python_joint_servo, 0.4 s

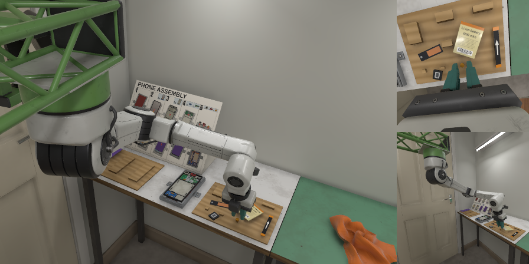R joints -13 69 101 103 -49 -82 96, 701 -295 852, 31 -7 -95, -20 -98 0, 20. Torso joints 465. Base. Camera -99 -337 1597, 84 21 -50, 27 -96 6
arm.servo_j([-0.230, 1.213, 1.758, 1.799, -0.856, -1.435, 1.683])
arm.gripper.move(0.020)
torso.move(0.465)
base.move(0.000, 0.000, 0.000)

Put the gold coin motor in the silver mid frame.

arm.servo_j([-0.231, 1.191, 1.775, 1.738, -0.837, -1.388, 1.719])
